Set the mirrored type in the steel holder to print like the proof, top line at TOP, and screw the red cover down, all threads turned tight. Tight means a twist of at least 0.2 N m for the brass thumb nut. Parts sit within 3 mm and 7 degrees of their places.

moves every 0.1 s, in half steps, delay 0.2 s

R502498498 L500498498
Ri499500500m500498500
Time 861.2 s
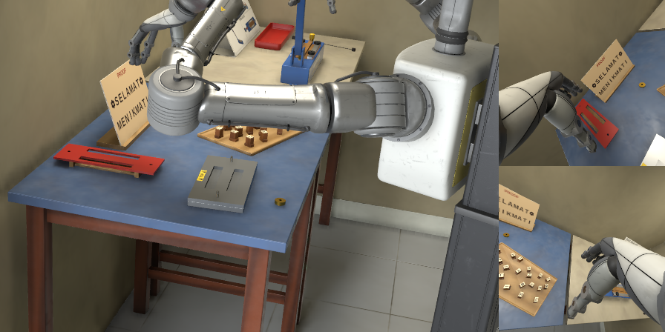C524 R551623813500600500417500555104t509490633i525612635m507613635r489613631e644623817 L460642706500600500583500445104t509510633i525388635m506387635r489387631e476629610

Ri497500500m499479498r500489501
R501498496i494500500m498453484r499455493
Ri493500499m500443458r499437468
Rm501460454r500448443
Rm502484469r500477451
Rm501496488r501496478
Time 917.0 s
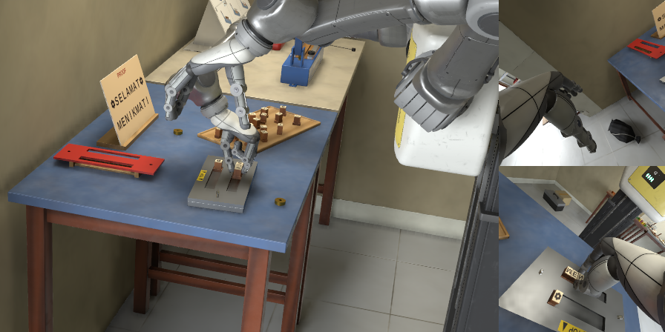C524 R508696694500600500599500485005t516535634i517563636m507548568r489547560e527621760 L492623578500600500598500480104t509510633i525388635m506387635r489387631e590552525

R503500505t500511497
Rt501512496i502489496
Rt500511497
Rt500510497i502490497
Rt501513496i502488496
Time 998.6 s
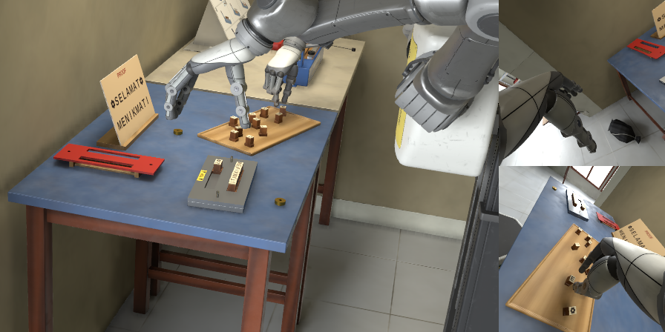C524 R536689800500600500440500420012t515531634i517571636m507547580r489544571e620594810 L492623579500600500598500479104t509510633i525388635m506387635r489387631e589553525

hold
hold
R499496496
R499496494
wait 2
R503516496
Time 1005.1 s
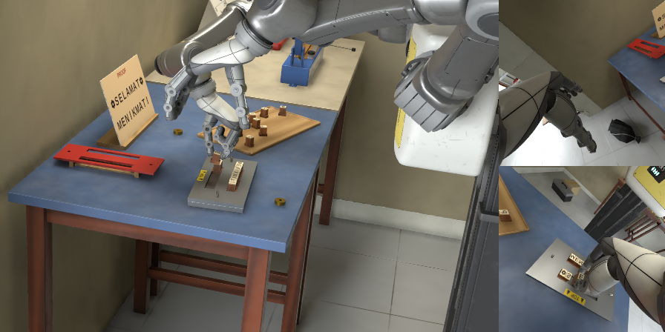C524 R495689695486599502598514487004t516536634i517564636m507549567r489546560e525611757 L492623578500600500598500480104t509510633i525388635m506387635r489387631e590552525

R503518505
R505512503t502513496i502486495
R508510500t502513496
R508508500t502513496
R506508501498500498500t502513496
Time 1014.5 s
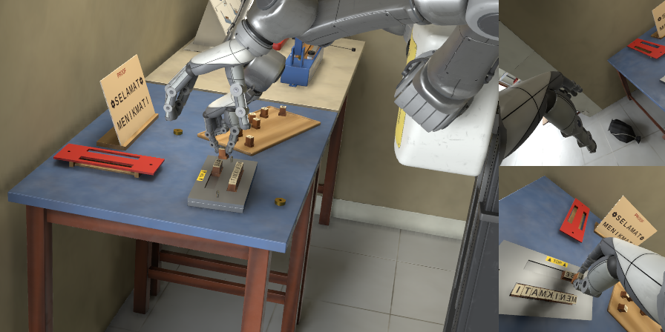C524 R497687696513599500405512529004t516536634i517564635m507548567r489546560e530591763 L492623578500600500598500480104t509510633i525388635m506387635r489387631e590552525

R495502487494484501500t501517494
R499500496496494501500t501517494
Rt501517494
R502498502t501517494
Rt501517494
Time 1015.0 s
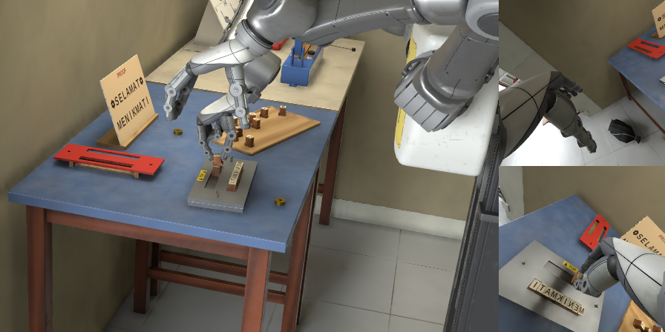C524 R495688691514599499402514513004t516536634i517564635m507548567r489546560e530592764 L492623578500600500598500480104t509510633i525388635m506387635r489387631e590552525

Rt501517494
Rt501517494
Rt501517494
R504498503t501517494
Rt501517494
Rt501517494
Rt501517494
Rt501517494
R502500502t501517494
R500510500t501517494
R500518500500502500500t501517494
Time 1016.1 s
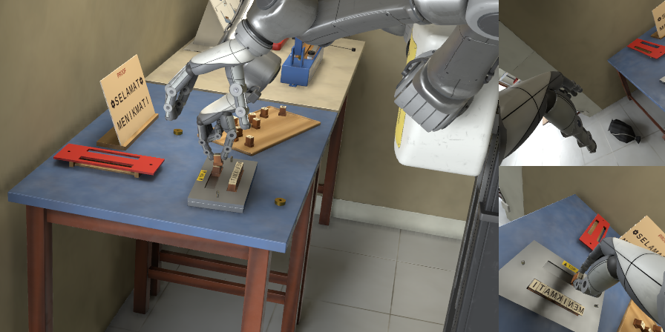C524 R495688691514599498402514513004t516536634i517564635m507548567r489546560e530592764 L492623578500600500598500480104t509510633i525388635m506387635r489387631e590552525

R502522502t501517494
R501520504t501517494
R499516504t501517494
R498510502t501517494
R498508502t501517494
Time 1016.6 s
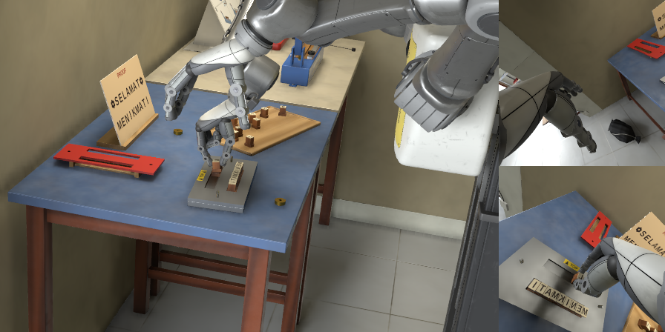C524 R495693692514599498402514514004t516536634i517564635m507548567r489546560e529596763 L492623578500600500598500480104t509510633i525388635m506387635r489387631e590552525

R500506502t501517494
R503506505500500508500t501517494
R507506504503500515500t501517494
R511506504502500519500t501517494
R510504502502500519500t501517494
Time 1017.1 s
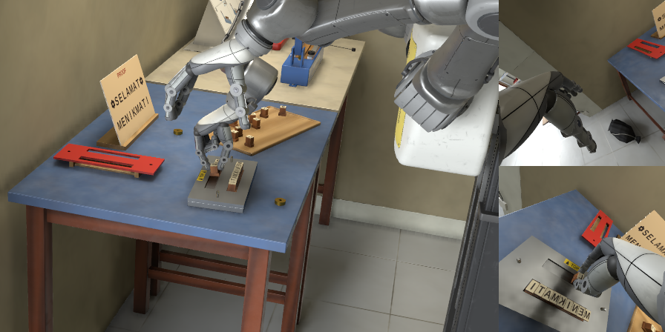C524 R494695692510599499402510514004t516536634i517564635m507548567r489546560e528598763 L492623578500600500598500480104t509510633i525388635m506387635r489387631e590552525

Rt501517494
R504500501501500504500t501517494
Rt501517494
Rt501517494
Rt500517494
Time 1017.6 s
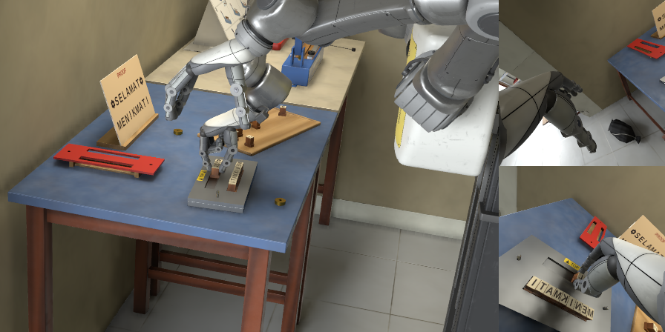C524 R495696692500600500401500514004t516536634i517564635m507548567r489546560e528599762 L492623578500600500598500480104t509510633i525388635m506387635r489387631e590552525

Rt500517494
Rt500517494
Rt500513496i502487495
Rt500504499i501495499
Rt500499500i500501500
hold
Ri500501500
Rt500499500
Rt499497500i499502500
Rt499496500i499504500
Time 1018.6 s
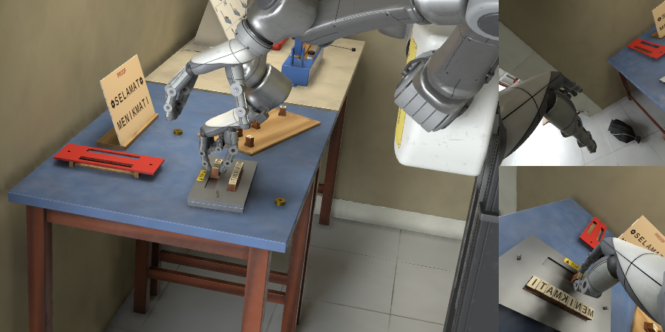C524 R495696692500600500401500514007t516534634i517566636m507548567r489546560e528599762 L492623578500600500598500480104t509510633i525388635m506387635r489387631e590552525

Rm500500501r500499501
Rt500499500m500499505r500498505
R502496502r500497507
R502486502m500499508r500498507
R504474501m500500505r500500506
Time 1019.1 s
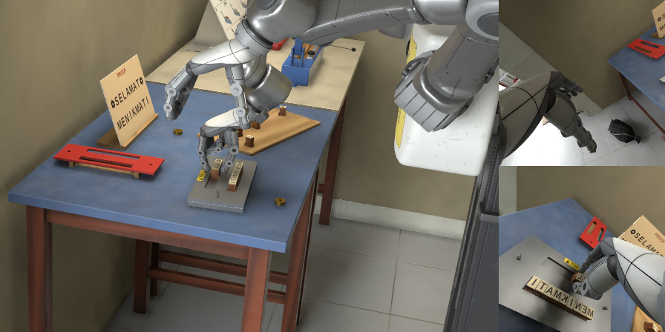C524 R495696692500600500401500514012t515531634i516570636m507547570r489545563e528599762 L492623578500600500598500480104t509510633i525388635m506387635r489387631e590552525

R504464501m500501504r500500504
R504458503500502500500m500500502
R506468520500516500500m500500502e507476506
R511484539500532500500m499500502e508488512
R516494564500550500500m499500502e509502514
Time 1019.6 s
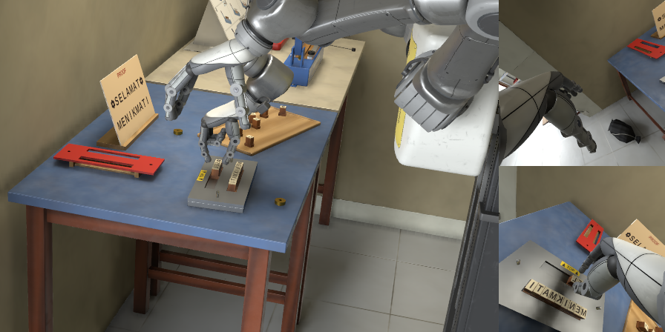C524 R495688693500600500401500516012t515531634i516571636m507547577r489543571e530593764 L492623578500600500598500480104t509510633i525388635m506387635r489387631e590552525

R520494584500566500500m500500502
R523492600500580500500
R525494609500588498500
R526496613502592498500
R528496614502594498500
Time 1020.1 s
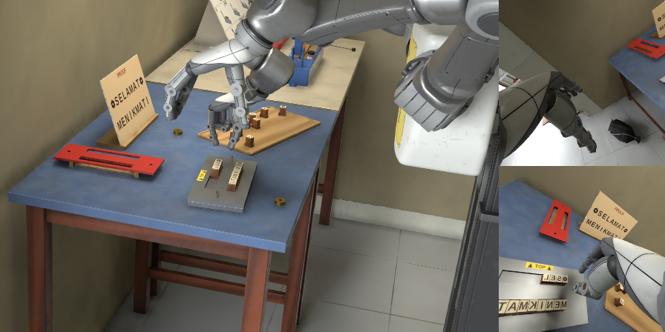C524 R499686713500600499425500566012t515531634i516571636m507547580r489543571e535594771 L492623578500600500598500479104t509510633i525388635m506387635r489387631e590552525

R526496613502594500500
R528498616502594498500
R528500616500592498500
R526502615500592498500
R526504615502594500500
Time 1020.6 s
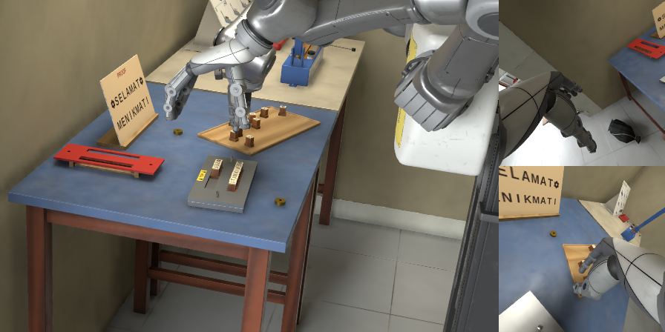C524 R506686742500600499499501600012t515531634i516571636m507547580r489543571e545598784 L492623578500600500598500480104t509510633i525388635m506387635r489387631e590552525

R526504613502592500500e549512540
R528504614500592498500e551508539
R527504611500590498500
R526506605500586500500
R522508594502576500500
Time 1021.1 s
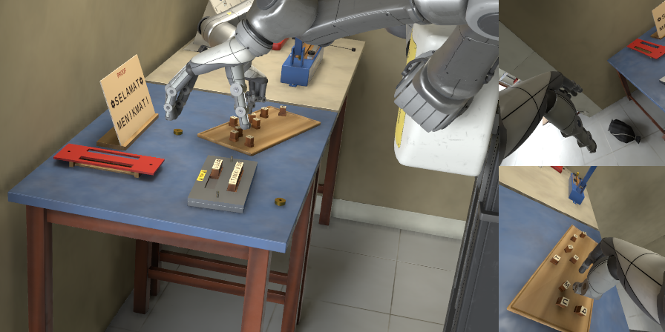C524 R512687772500600499575500567012t515531634i516571636m507547580r489543571e559602796 L492623579500600500598500479104t509510633i525388635m506387635r489387631e590552525

R518506575502558500500
R514504552500542500500
R509502528500524500500
R504500513502512500500
hold
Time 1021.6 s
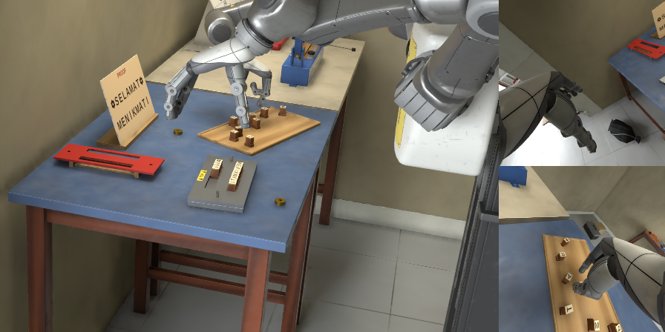C524 R517689792501600499599500516012t515531634i516571636m507547580r489543571e566605800 L492623579500600500598500480104t509510633i525388635m506387635r489387631e590552525

hold
hold
hold
hold
R501498496
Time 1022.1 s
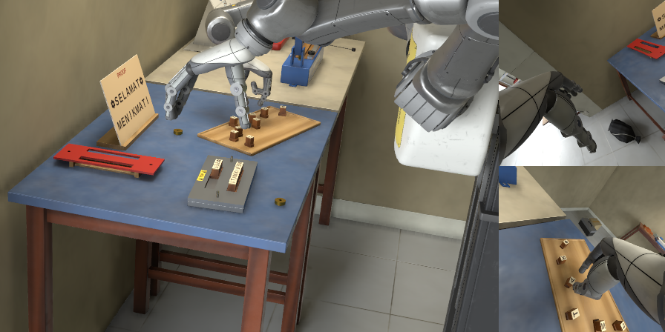C524 R517689793500600500599500514012t515531634i516571636m507547580r489543571e566605800 L492623579500600500598500479104t509510633i525388635m506387635r489387631e590552525

hold
hold
hold
R504514503
R505532503
R505542503
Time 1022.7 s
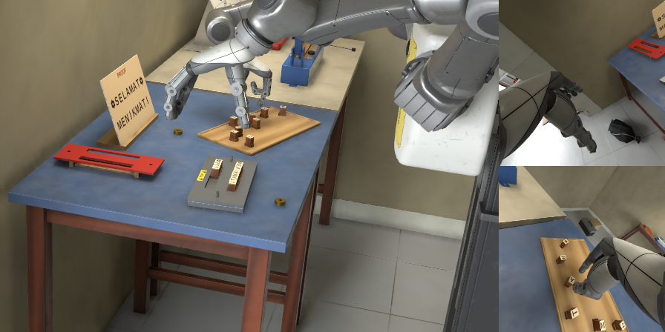C524 R517689793500600500599500514012t515531634i516571636m507547580r489543571e566606800 L492623579500600500598500479104t509510633i525388635m506387635r489387631e590552525

R504538503
R504524501
R504512499
R502502498
hold
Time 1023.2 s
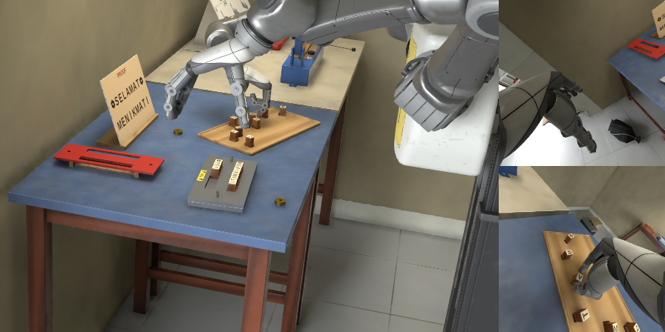C524 R517698794500600500599499514012t515531634i516571636m507547580r489543571e565610800 L492623579500600500598500480104t509510633i525388635m506387635r489387631e590552525

hold
Rt500501500i500497499
Rt501504501i501493500
R502498500t501504500i501494500
Rt501504500i501495500
Rt500502499
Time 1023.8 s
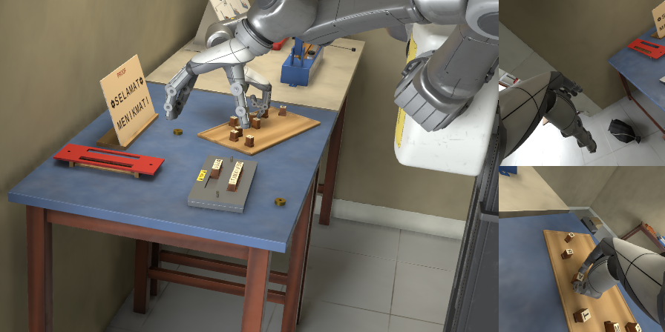C524 R517698794500600500599500514007t516534635i517565636m507547580r489543571e565610800 L492623579500600500598500480104t509510633i525388635m506387635r489387631e590552525

Rt501508498i501491497m500500499r500500499
Rt501515495i502485494m500500496r500500497
Rt502519494i503482493
R502496500t502519494m500500497r500500497
R502482500t502518494m500500497r500500497
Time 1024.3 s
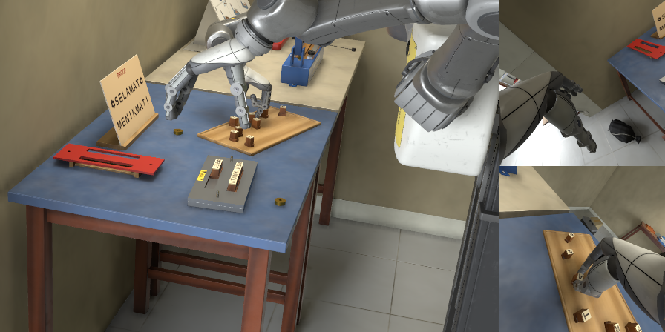C524 R517698794500600500599500514004t516535634i517563635m507547577r489543569e565610800 L492623579500600500598500480104t509510633i525388635m506387635r489387631e590552525

R500468498t502518494m500500497r500500497
R500456498t501518494m500500497r500500497
R501452496t501518494m500500497r500501497
R498464479500500502500t501518494m500500497r500501497
R493480454500502502500t501518494m500500497
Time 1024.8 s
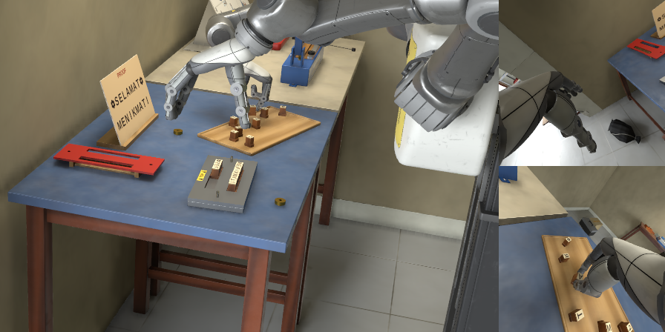C524 R517690793500600500599500514004t516535634i518563635m507547572r489544564e567606800 L492623579500600500598500480104t509510633i525388635m506387635r489387631e590552525

R487488424500506502500t501518494m500500497r500501498
R479488400500508502500t502518494m500501498
R477488383501510504500t502518494m500501498r500501499e455502472
R475488371499510506500t502518494r500502499
R474490364499510506500t502518494
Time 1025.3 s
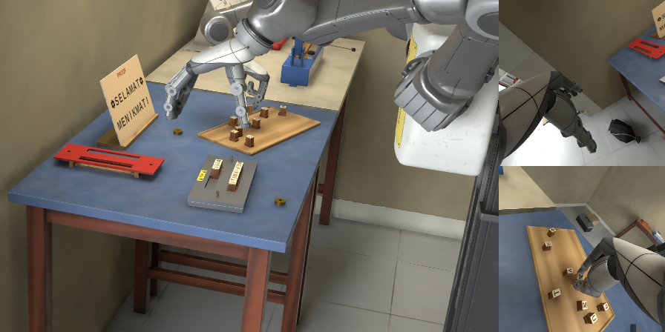C524 R513686773497600501600503509004t516535634i518563635m507548568r489545561e560606797 L492623579500600500598500480104t509510633i525388635m506387635r489387631e590552525

R474492364499510504500t502518494
R474496366499510504500t502518494
R474498364497510505500t502518494
R474500366497510505500t502518494
R474502366499510506500t502518494
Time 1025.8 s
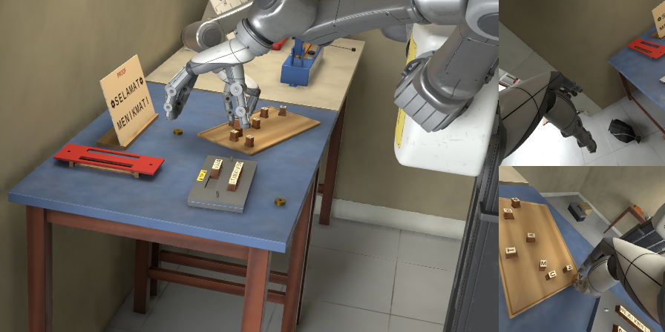C524 R505685737493600502600507500004t516536634i518563635m507548568r489547560e544610784 L492623579500600500598500480104t509510633i525388635m506387635r489387631e590552525

R472504364499510506500t502518494
R474506366496510507500t502518494
R476508377496510507500t502518494e447512418
R477508389499508506500t502518494e455512420
R483508413499506506500t502518494e466514434
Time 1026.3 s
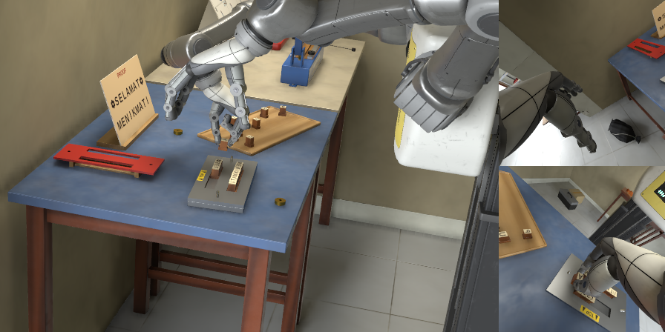C524 R498686703489599502599511491004t516536634i518563635m507548568r489547560e528615764 L492623578500600500598500480104t509510633i525388635m506387635r489387631e590552525

R488508438497504504500t502518494e479512453
R495504466497504504500t502518494
R499502485t502518494
R501500496t502518494
hold
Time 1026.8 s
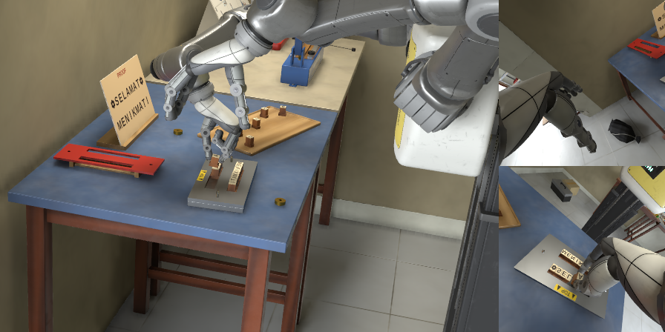C524 R495688688486599502598514487004t516536634i518563635m507548568r489547560e523617753 L492623578500600500598500479104t509510633i525388635m506387635r489387631e590552525

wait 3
R502498502
R501498504
hold
hold
R504498503
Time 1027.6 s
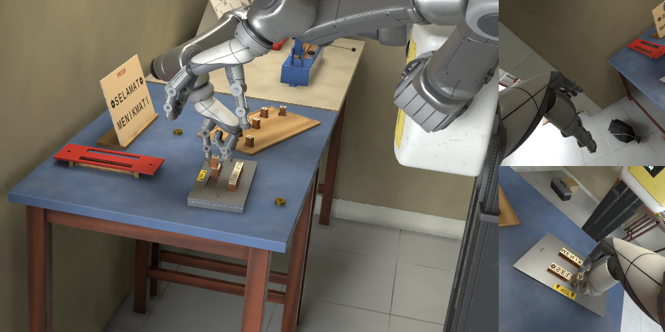C524 R495688688486599502598514487004t516536634i518563635m507548568r489547560e523617753 L492623578500600500598500480104t509510633i525388635m506387635r489387631e590552525

hold
hold
R502510500500504500500
R502520498498508500500
R502522500
R504520503
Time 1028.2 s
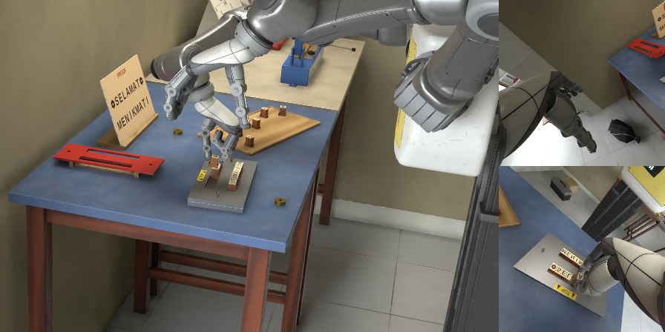C524 R495689688486599502598514485004t516536634i518563635m507548568r489547560e523618753 L492623578500600500598500479104t509510633i525388635m506387635r489387631e590552525

R505516503
R508510502
R508506500
R508506500500502500500
R504506503499502494500
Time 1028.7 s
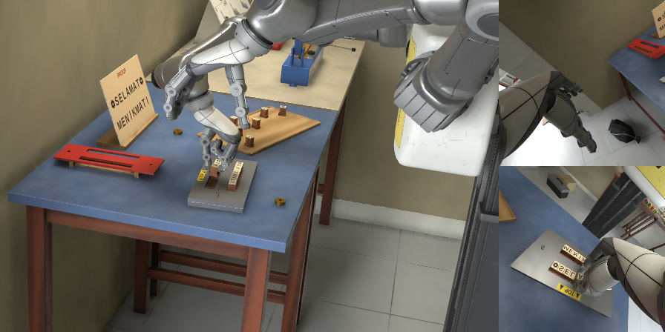C524 R495694688486599502598514483004t516536634i518563635m507548568r489547560e524621753 L492623578500600500598500479104t509510633i525388635m506387635r489387631e590552525

R497506505499500485500
R495506505498500481500
R495506505498500481500
R497502504498500489500
hold
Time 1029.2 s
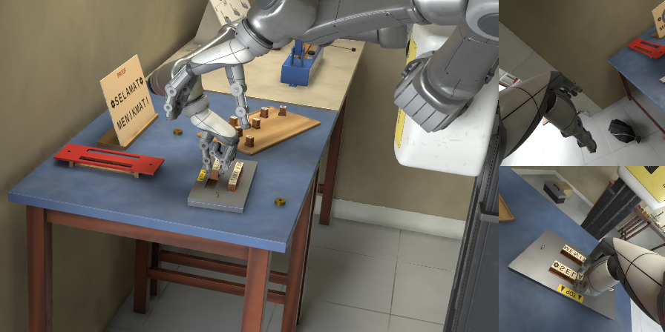C524 R495696688497600501598503482004t516536634i518563635m507548568r489547560e523625750 L492623578500600500598500480104t509510633i525388635m506387635r489387631e590552525

hold
Rt502514496i501487496
Rt501505499i501496499
Rt500499500i501500500
Ri501500500
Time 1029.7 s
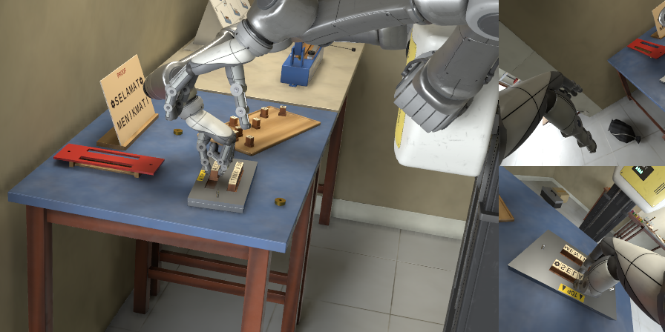C524 R495696688500600500598500483004t516535634i517563635m507548568r489547560e523625749 L492623578500600500598500480104t509510633i525388635m506387635r489387631e590552525

Rt500499500i500500499
Ri500501500
Rt499498500i499503500
Rt499497500i499504500
Rm500500501r500499501
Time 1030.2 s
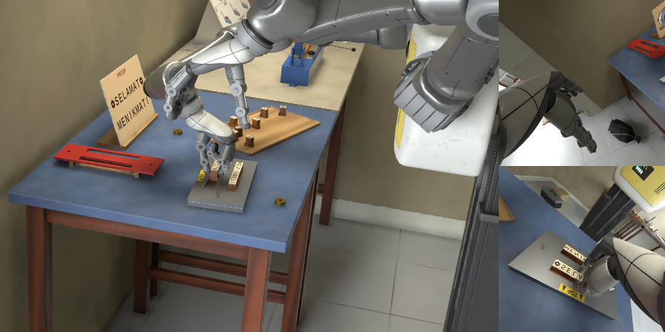C524 R495696688500600500598500483008t516533634i518566636m507548568r489547560e523625749 L492623578500600500598500479104t509510633i525388635m506387635r489387631e590552525

Rt500499500i500502500m500499505r500498505
R504496501i499502500r500497507
R504488501m499499508r500498507
R502476502m499500505r500499506
R502462502m500501504
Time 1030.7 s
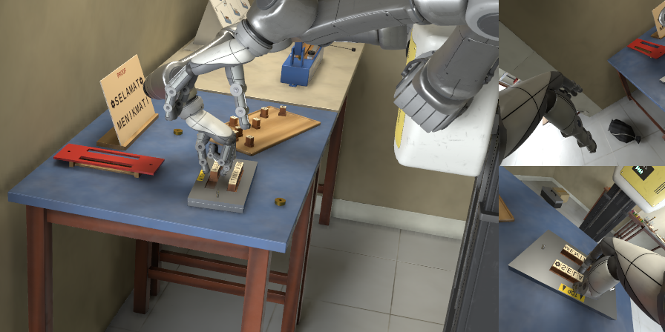C524 R495696688500600500598500483012t515531634i517570635m507547572r489544566e523624749 L492623578500600500598500479104t509510633i525388635m506387635r489387631e590552525

R503456505500502500500m500500502
R507468516500514500500m500500502r500500501
R507484534500528500500m500500502
R511492557498548500500m500500502
R515492577498564500500m500500502
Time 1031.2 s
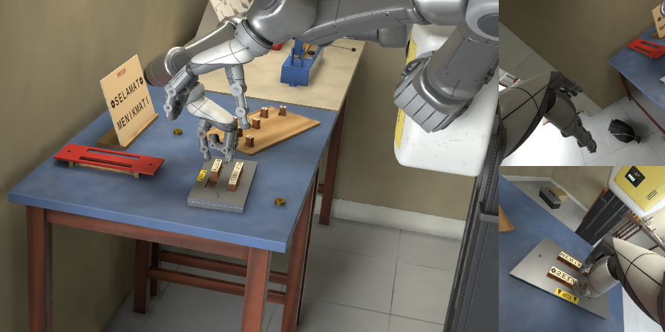C524 R495688690499600500597501476012t515531634i516571635m507547578r489544571e525620756 L492623578500600500598500479104t509510633i525388635m506387635r489387631e590552525

R519492589500576500500
R519492596500582498500
R519494600498586500500
R519496600498586500500
R521496600498586500500
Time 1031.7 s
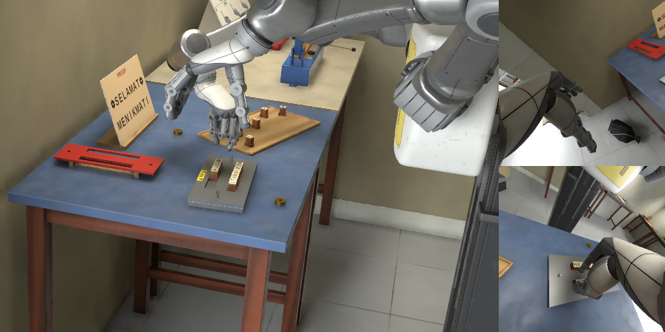C524 R499686712500600501564501423012t515531634i516571635m507547580r489544571e546619785 L492623579500600500598500479104t509510633i525388635m506387635r489387631e590552525

R521498600500586500500
R519500600500586500500
R519502600500586500500
R519506598500584502500
R519506598500584502500
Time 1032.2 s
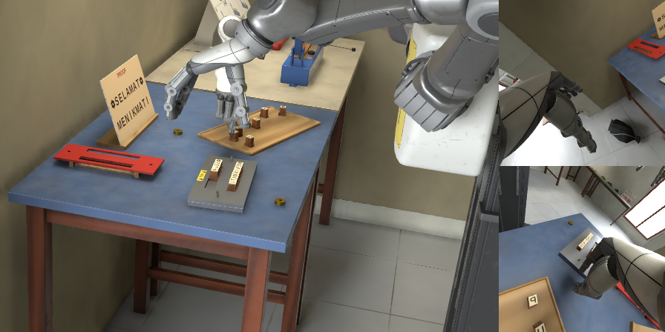C524 R503686738500600500489500401012t515531634i516571635m507547580r489544571e577613805 L492623579500600500598500479104t509510633i525388635m506387635r489387631e590552525

R518506591500580500500
R516506581500572500500
R512506562500556502500
R509504545500540502500
R507504526500522500500
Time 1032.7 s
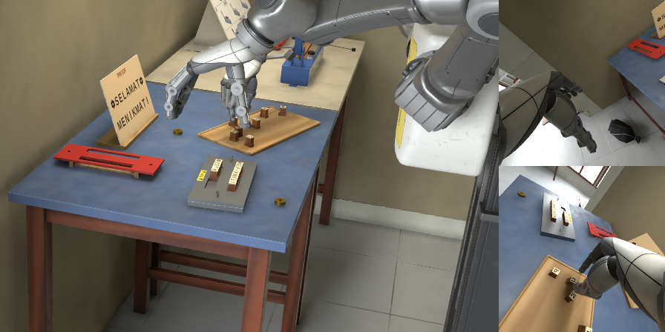C524 R508688762500600500426500432012t515531634i516571635m507547580r489544571e598604810 L492623579500600500598500479104t509510633i525388635m506387635r489387631e589552525

R504502513502512500500
hold
hold
hold
hold
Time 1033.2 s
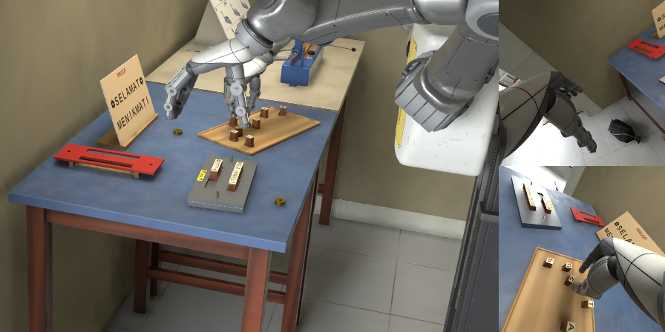C524 R508689767500600500417500445012t515531634i516571635m507547580r489544571e600602811 L492623579500600500598500479104t509510633i525388635m506387635r489387631e589552525

hold
R501498496
R501498494
hold
R502498498
hold
R502500498
R501514496
R501530494
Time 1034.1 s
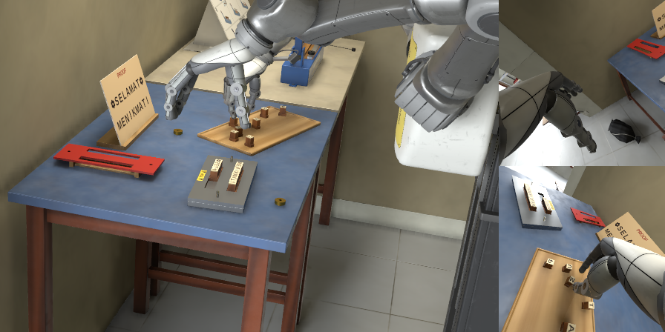C524 R508689766500600500417500444012t515531634i516571635m507547580r489544571e600602811 L492623579500600500598500479104t509510633i525388635m506387635r489387631e589552525

R501540494
R501538496
R503526496
R502512498500500500500
hold
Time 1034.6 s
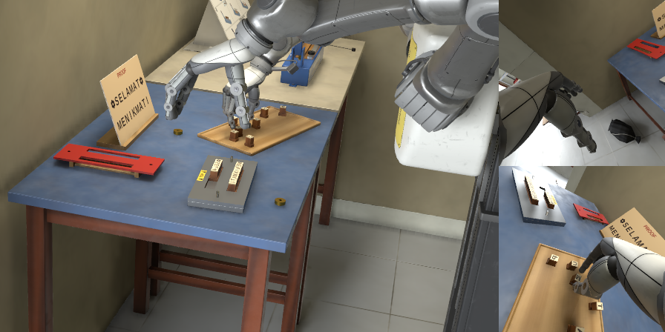C524 R508697765500600500417500444012t515531634i516571635m507547580r489544571e597607811 L492623579500600500598500480104t509510633i525388635m506387635r489387631e589552525

hold
hold
Rt500503500i500496500
R502498500t501505500i501495500
Ri501495500
Rt501504500i501495500
